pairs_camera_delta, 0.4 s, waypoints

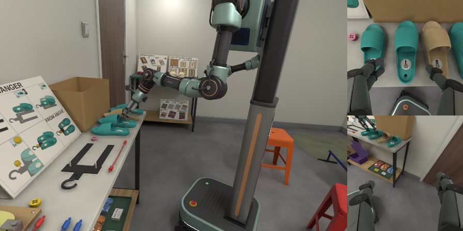R 158 -212 1463, -86 49 -11, -39 -52 76, 126, tips 0 -75 146, 12 74 147, -12 74 147. L -239 -14 1029, -57 76 32, 8 -34 94, 88, tips 0 53 146, 12 -53 147, -12 -53 147. Base. Camera 430, 7 -94 -34

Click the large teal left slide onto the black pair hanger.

R: position x=+0 y=+0 z=+0 rotation rx=+0.1 ry=+0.0 rz=+0.0 | L: position x=-14 y=+30 z=+17 rotation rx=-0.3 ry=-0.8 rz=+0.1 grip=-9 thumb thumb_x=+0 thumb_y=-3 thumb_z=+0 index index_x=+0 index_y=+5 index_z=+0 middle middle_x=+0 middle_y=+5 middle_z=+0 | base forward=+0 left=+0 turn_left=+0.0
